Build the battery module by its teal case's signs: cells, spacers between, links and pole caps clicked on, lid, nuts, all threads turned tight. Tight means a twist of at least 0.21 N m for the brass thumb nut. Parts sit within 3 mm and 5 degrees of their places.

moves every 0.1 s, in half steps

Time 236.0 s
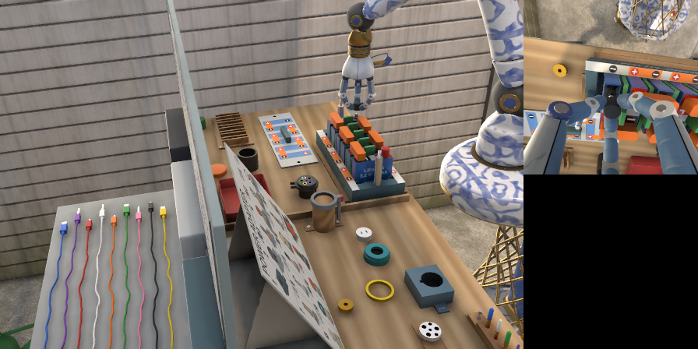C533 R556673605500600500482500402016t500486646i515509646m486508646e619570575

R499510502
R499510502
R500510500
R500510500
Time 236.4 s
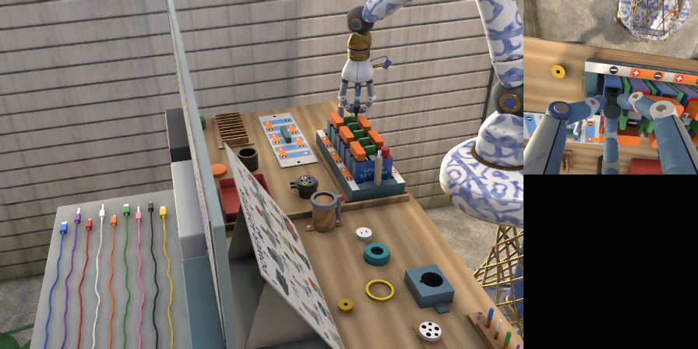C533 R556675606500600500482500402016t500486646i515509646m486508646e618570575

R500510500
R500510500
R500510500
R500510500
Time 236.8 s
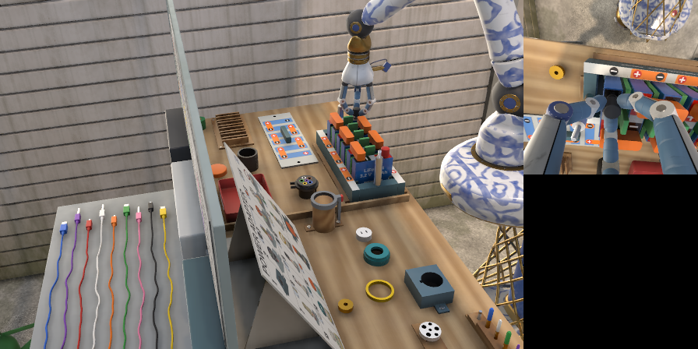C533 R556677606501600500482500402016t500486646i515509646m486508646e617571576

R500510500
R500508500
R500506500t500511494i485492492m515493492
hold
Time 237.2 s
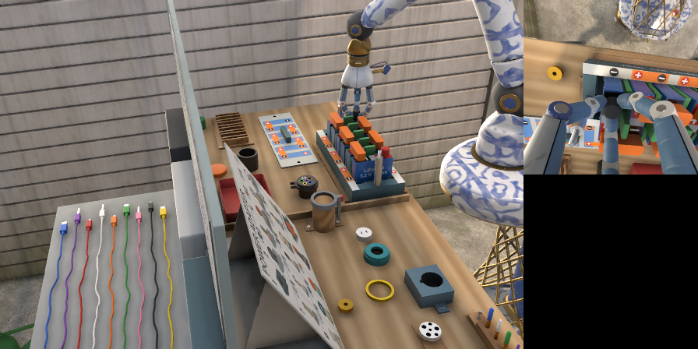C533 R556679606501600500482500402016t500486646i515509646m486508646e616571577

hold
R500504500
R500508500
R500510500
R500512500
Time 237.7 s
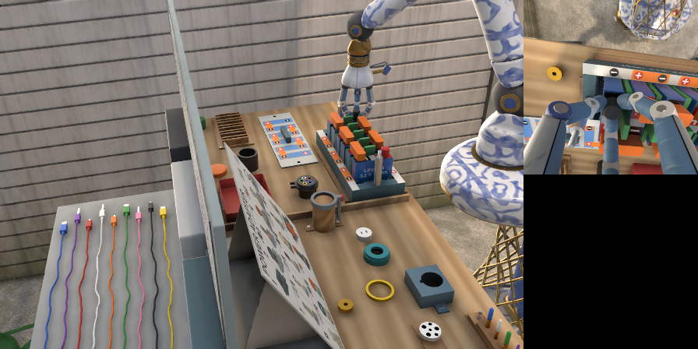C533 R556679606500600500482500402016t500486645i515509646m486508645e616571577

R500512500
R500512500500500500500
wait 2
R500506500t500505498i492496497m508496497
R500502500t500499500i499500500m501500500
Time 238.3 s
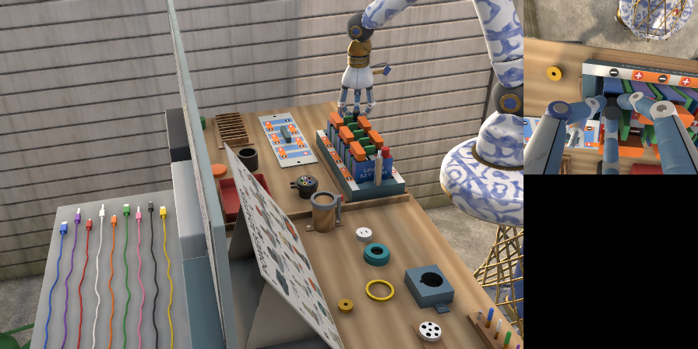C533 R556679606500600500482500402016t500486645i515509645m486509645e616571577

R500502500i501500500m499500500
R500498500t500499500i501501500m499501500
R500480500t500498500i502501500m499501500
R497460501500502500500t500501500i499500500m501500500
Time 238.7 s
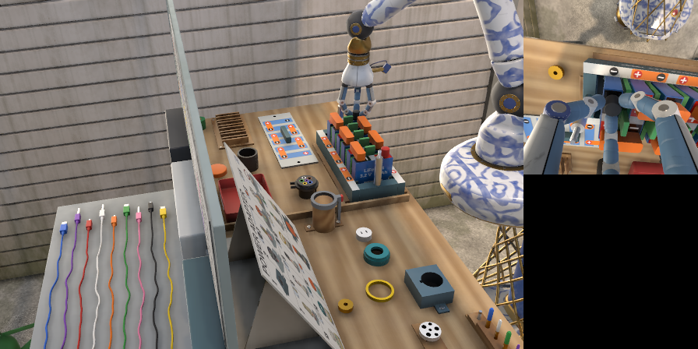C533 R556676606500600500482500402021t500483646i518511646m484510646e617571576

R483440493500512500500t500494500i504502500m496502500
R460434486500524500500t500492500i505503500m495503500
R422454482500542500500i505502500m494503500
R392486482500556500500t500495501
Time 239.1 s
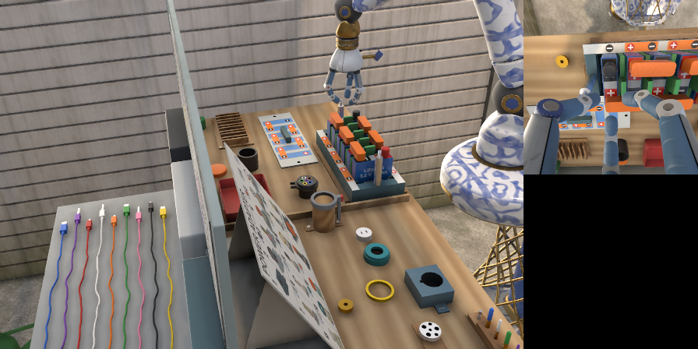C533 R545665603500600500460500409032t500476646i522513646m480512646e615571574

R377520495500566500500
R375540512500568500500i501500501
R382554536499570502500
R394562553501568503500
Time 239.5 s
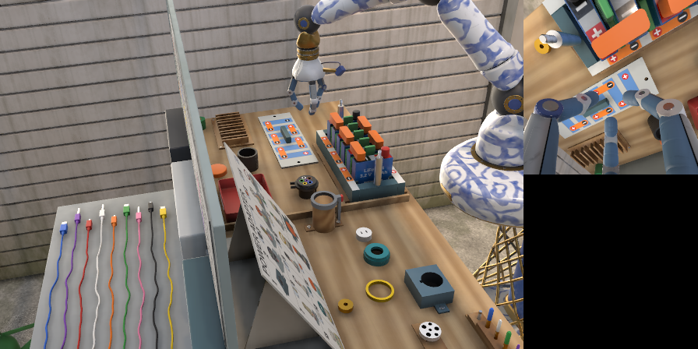C533 R519674607501600500421501439035t500474647i523513647m478513646e594585579

R409562568501568503500
R425556571501564503500
R448544561501548503500
R468530544501530503500
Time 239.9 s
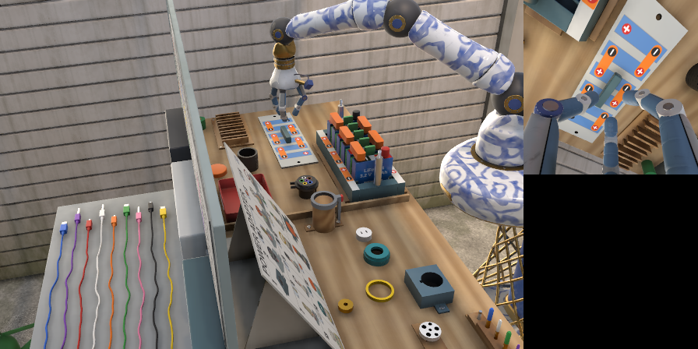C533 R505684620501600499403501474035t500474647i523513647m478513646e578606586

R485514524501516503500
hold
R501500503
hold
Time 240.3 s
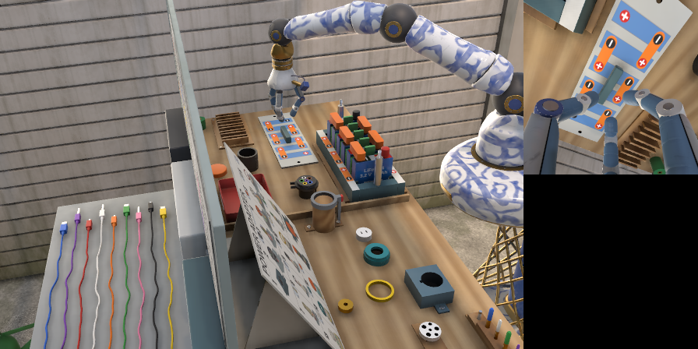C533 R504685622500600500402500479035t500474647i523513647m478513646e576610588

hold
hold
R498518499
R497534501
R499544502
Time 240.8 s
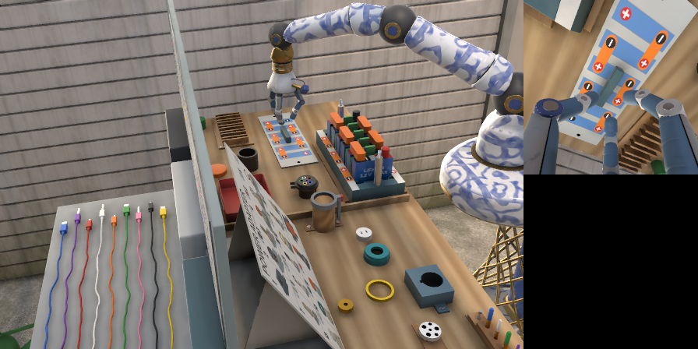C533 R504688622500600500402500479035t500474647i523513647m478513646e576611588

R499542502
R500540500500498500500
R500538500t500503500i497499500m501499501
R500534500t500505500i495497500m503498501
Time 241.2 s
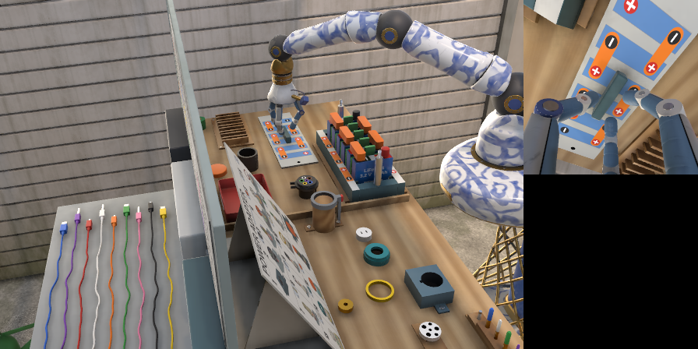C533 R504697622500600500403500478035t500475647i523513647m478513646e574615589

R500530500t500505500i495497500
R500518500t500505500i495497500m505497500
Rt500505500i495497500m505497500
R502500501t500505500i494497500m505497500
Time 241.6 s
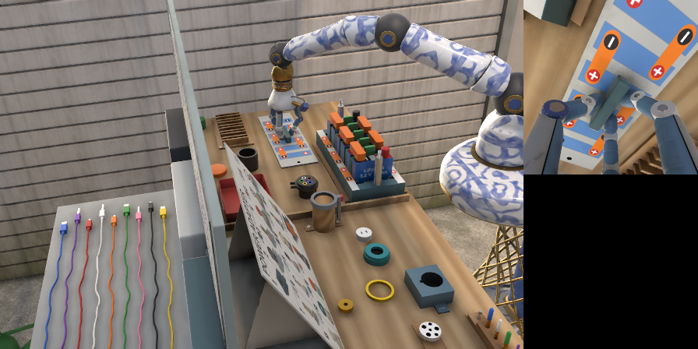C533 R504701622500600500403500478024t500481647i518510647m482511647e574616589

Rt500500499i494496499m501499499
Rt500499499i493495499
Ri495496498
Rt500514495i487491492m515491493
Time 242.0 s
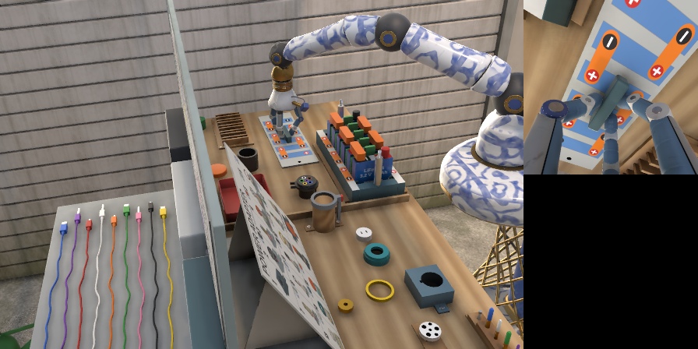C533 R504701622500600500403500478021t500479647i513509648m483510646e574616589

Rt500526487i476484481m528484482
Rt500533481i469480472m534480473
Ri474479476m525480478
Rt500531481i477479478m520480481
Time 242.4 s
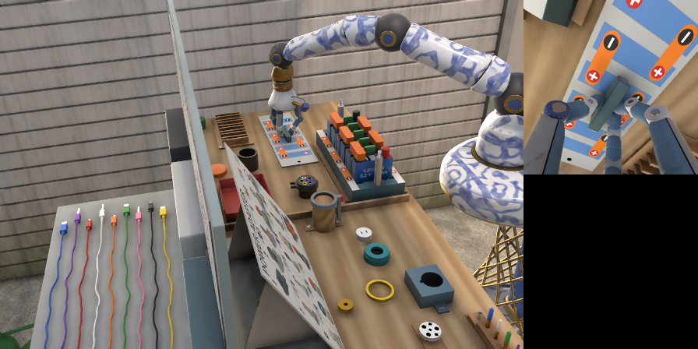C533 R504701622500600500403500478009t500483646i506508644m495508643e574616589

Rt500529482i477478478m519479481
Ri478478478m519478481
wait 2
R500496500t500530481i479477479m518478481
hold
Ri480477479m517477481
hold
Ri481477480m516477482
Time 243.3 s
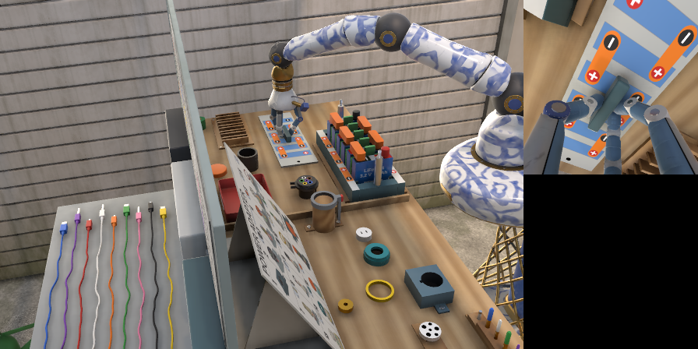C533 R504701622500600500403500478008t500482646i506508644m495508643e574616589

R501488498
R501470498
R503444486t500531480i482476481m515476483
R507418465
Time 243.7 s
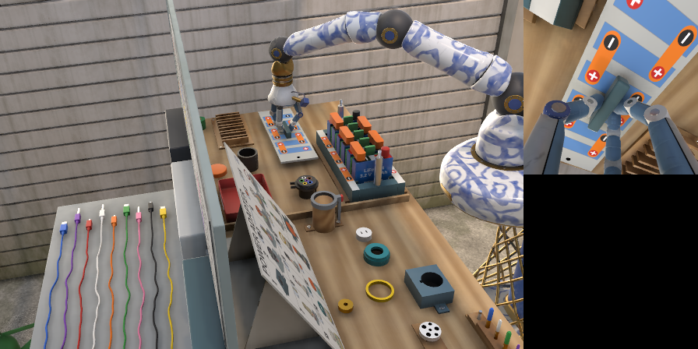C533 R504696621500600500403500478008t500482646i506508644m494508643e575613588

R513406439i483476482m514476483
R523408417501500498500
R535416403
R546422398i485476482m513475483
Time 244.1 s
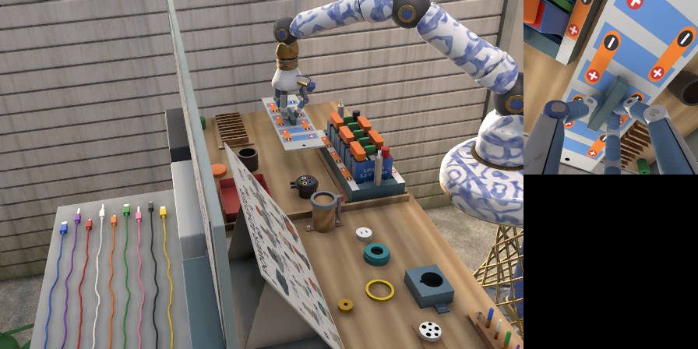C533 R508677605500600501403500478008t500482646i506507644m494507643e582596578

R560430401499502497500
R573436407t500532479i486475483m512475484
R588442417
R601446426
